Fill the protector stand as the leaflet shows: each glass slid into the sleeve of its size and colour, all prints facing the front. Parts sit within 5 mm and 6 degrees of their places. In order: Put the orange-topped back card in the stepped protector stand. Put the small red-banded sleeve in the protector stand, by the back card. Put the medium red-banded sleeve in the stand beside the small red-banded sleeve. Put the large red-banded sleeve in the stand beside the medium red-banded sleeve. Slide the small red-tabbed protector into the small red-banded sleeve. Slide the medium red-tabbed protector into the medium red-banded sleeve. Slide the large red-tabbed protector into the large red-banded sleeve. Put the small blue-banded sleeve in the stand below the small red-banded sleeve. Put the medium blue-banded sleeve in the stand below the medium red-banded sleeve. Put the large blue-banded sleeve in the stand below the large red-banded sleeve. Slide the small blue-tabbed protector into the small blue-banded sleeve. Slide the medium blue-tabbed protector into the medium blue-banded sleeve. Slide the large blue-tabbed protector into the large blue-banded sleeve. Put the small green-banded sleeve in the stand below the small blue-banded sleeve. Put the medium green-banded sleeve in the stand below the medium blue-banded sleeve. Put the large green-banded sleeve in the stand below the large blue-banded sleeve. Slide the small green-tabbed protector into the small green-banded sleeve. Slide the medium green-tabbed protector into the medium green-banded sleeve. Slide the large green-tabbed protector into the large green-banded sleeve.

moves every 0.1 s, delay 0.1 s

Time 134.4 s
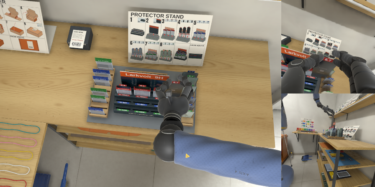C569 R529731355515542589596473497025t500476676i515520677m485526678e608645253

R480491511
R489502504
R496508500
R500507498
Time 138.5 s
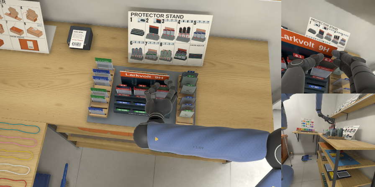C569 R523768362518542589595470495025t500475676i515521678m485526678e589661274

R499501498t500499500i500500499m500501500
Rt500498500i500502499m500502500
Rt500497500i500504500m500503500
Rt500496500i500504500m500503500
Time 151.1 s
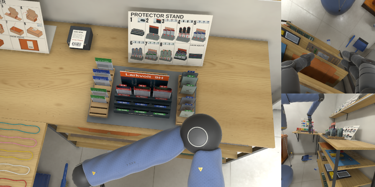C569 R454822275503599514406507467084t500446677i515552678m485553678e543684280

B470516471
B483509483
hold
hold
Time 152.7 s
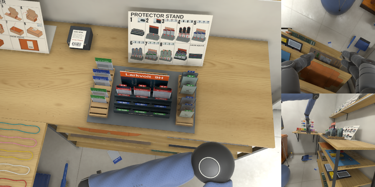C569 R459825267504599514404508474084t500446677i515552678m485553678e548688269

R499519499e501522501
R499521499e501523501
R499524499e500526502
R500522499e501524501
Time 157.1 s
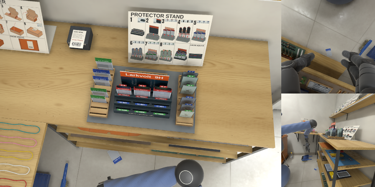C569 R459921267504599514404507474084t500446677i515552678m485553678e548783269

hold
hold
R500499499
R500499499
hold
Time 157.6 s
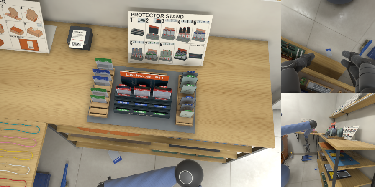C569 R459922267504599514404507474084t500446677i515552678m485553678e548784269

R499503500t500501500i500499500m500499500
R499510502501499501500t500505500i500496500m500496500
R500520505503499502500t500501500i500499500m500499500
R501529507504499503500t500505500i500496500m500496500
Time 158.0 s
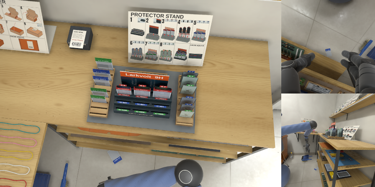C569 R458926268502599516404507473079t500449677i515550678m485551678e549788270

R500537509504498504500t500499500i500500501m500500501e506530509
R500543511505497505500i500501500e507534509
R500547511506497505500i500501500m500501500e509539510
R500549511506497506500e510543509
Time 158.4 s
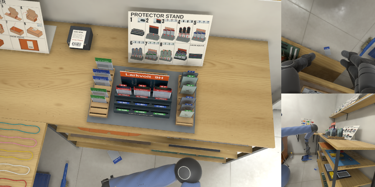C569 R458945273496598522405502470079t500448677i515551678m485551678e550802274

R500548512506497506500e510542507
R501548512506497505500e512545506
R501548512506497505500e512547505
R501548513507498506500e514545503
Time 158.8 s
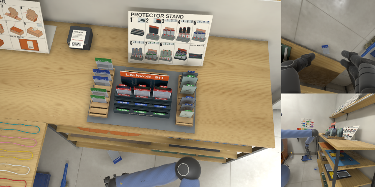C569 R458966278488595528406498466080t500448677i515550678m485550678e554819277

R500548515507498506500e514545501
R499547518507497506500e515544500
R498545521506497506500e515542498
R498542524506497506500e513540496
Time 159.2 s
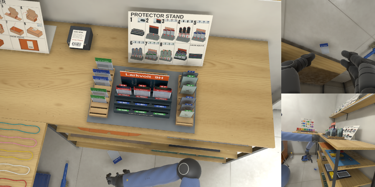C569 R458984285480592535407495463080t500448677i515550678m485550678e557833277

R497541527506497505500e517545495
R496540529506498505500e528559490
R495538531506498505500e535571483
R496538534505498504500e528567481
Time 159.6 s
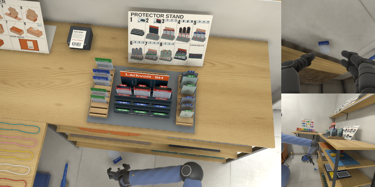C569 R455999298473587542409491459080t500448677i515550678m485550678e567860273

R496538533503499503500e509549486
R494535530e491531493
R494532527
R494529521
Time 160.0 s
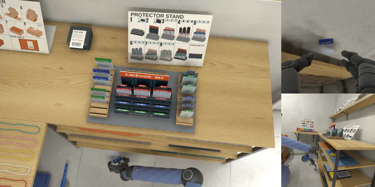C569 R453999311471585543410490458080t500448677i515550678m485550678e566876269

R496523516
R497517512
R497511508
R499505504501500500500e495504499
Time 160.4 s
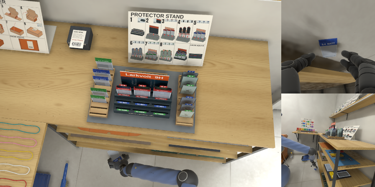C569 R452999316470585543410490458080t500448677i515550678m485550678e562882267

Re496500501
hold
hold
R498501501i500501500
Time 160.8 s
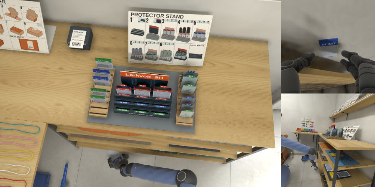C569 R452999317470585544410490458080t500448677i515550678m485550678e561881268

R497503502501500500500
R494507504502500501500e499517493
R493510506e502525489
R495511506502500501500e499522491
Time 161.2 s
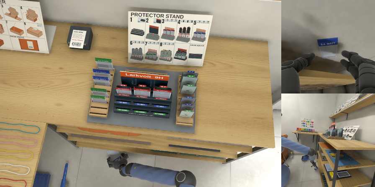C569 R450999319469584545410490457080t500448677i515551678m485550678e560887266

R496509504
R497508502
R498507501
R499506501
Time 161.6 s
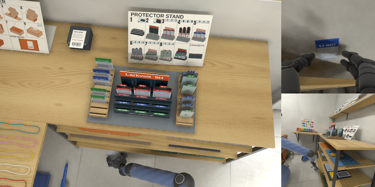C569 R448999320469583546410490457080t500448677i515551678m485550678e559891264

R500505500
hold
hold
hold
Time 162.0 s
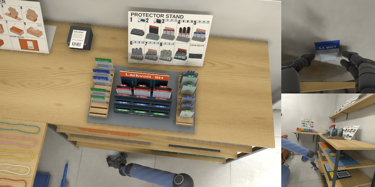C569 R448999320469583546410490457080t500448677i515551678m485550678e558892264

hold
hold
R500499500
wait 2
R500502500501500499500t500502500i500499500m500498500
R500504500t500505500i500496500m500496500
R500504500501500499500t500502500i500499500m500499500
R501502501t500499500i500499500
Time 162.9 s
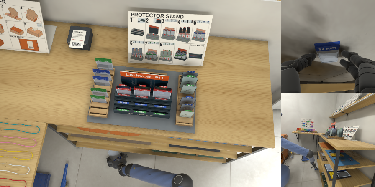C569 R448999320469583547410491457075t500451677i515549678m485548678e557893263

R500502500
R500503500
hold
Rt500498500
Ri500501500
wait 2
R501502501t500498501
R501501500t500503501i500496501m500496501
Rt500505500i500495500m500495500
